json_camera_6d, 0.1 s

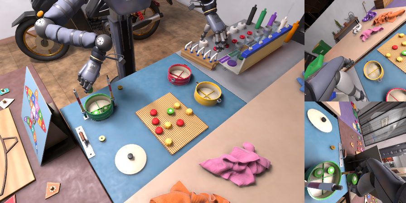R -299 -63 885, -43 55 71, -20 71 -67, 18, tips 16 23 124, 15 68 125, 7 44 66, -10 41 59, -22 41 54. L 286 -285 931, -1 65 76, -56 -63 53, 96, tips 15 12 123, 21 -106 124, 4 -106 125, -13 -107 122, -28 -104 102. Base. Camera 818, 1 -65 -76
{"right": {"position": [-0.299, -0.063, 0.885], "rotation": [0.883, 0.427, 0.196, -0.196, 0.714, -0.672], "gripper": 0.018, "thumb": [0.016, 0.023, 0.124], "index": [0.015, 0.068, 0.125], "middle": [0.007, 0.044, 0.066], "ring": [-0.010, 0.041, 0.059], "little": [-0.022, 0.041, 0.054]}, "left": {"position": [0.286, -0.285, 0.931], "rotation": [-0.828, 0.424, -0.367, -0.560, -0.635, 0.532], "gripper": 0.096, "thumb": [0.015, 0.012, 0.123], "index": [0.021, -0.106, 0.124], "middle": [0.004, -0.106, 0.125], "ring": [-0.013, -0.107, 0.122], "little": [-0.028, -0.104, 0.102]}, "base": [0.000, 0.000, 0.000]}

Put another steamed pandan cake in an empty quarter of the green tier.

{"right": {"position": [-0.316, -0.039, 0.927], "rotation": [0.879, 0.438, 0.187, -0.210, 0.710, -0.673], "gripper": 0.003, "thumb": [0.016, 0.027, 0.123], "index": [0.016, 0.064, 0.124], "middle": [0.007, 0.045, 0.066], "ring": [-0.011, 0.041, 0.059], "little": [-0.021, 0.041, 0.053]}, "left": {"position": [0.287, -0.284, 0.932], "rotation": [-0.828, 0.424, -0.367, -0.561, -0.634, 0.533], "gripper": 0.096, "thumb": [0.015, 0.012, 0.123], "index": [0.021, -0.106, 0.124], "middle": [0.004, -0.106, 0.125], "ring": [-0.013, -0.107, 0.122], "little": [-0.028, -0.104, 0.102]}, "base": [0.000, 0.000, 0.000]}
